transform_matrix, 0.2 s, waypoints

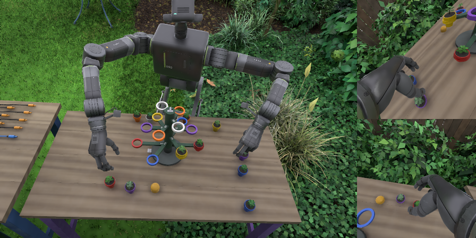R 734 -101 194, -1 42 -91, 100 1 0, 58, tips 15 10 124, 24 83 125, 6 84 125, -10 40 66, -21 39 59. L 476 408 134, -3 -21 -98, -98 21 -1, 61, tips 14 -9 124, 24 -85 126, 7 -84 125, -10 -40 66, -21 -39 60. Base. Camera 1155 214 998, -66 -11 -74, -24 97 7
right matrix: -0.006 1.000 -0.006 0.734 0.907 0.008 0.420 -0.101 0.420 -0.003 -0.908 0.194; gripper: 0.058; thumb: 0.015 0.010 0.124; index: 0.024 0.083 0.125; middle: 0.006 0.084 0.125; ring: -0.010 0.040 0.066; little: -0.021 0.039 0.059
left matrix: -0.208 -0.978 -0.032 0.476 -0.955 0.210 -0.208 0.408 0.210 -0.012 -0.978 0.134; gripper: 0.061; thumb: 0.014 -0.009 0.124; index: 0.024 -0.085 0.126; middle: 0.007 -0.084 0.125; ring: -0.010 -0.040 0.066; little: -0.021 -0.039 0.060
base: 0.000 0.000 0.000

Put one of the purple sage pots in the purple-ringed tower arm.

right matrix: -0.005 1.000 -0.006 0.734 0.908 0.007 0.420 -0.102 0.420 -0.003 -0.908 0.194; gripper: 0.057; middle: 0.007 0.084 0.125; ring: -0.010 0.041 0.065
left matrix: -0.180 -0.983 -0.034 0.447 -0.961 0.183 -0.206 0.442 0.209 -0.004 -0.978 0.114; thumb: 0.015 -0.009 0.124; index: 0.024 -0.084 0.126; middle: 0.007 -0.085 0.126; little: -0.021 -0.039 0.059
